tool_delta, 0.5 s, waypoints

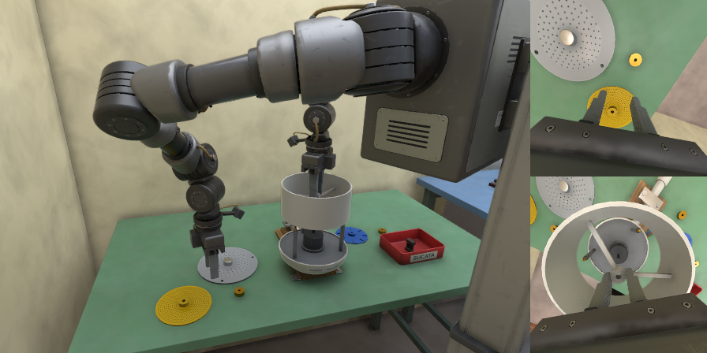R 139 351 817, 0 100 0, 50 0 86, 25. L -139 506 690, 0 100 -1, 39 -1 -92, 42. Base. Camera 596, 0 35 94, 100 0 0

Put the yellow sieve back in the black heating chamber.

R501500500500500500475 L423502553500500454500 B500500500
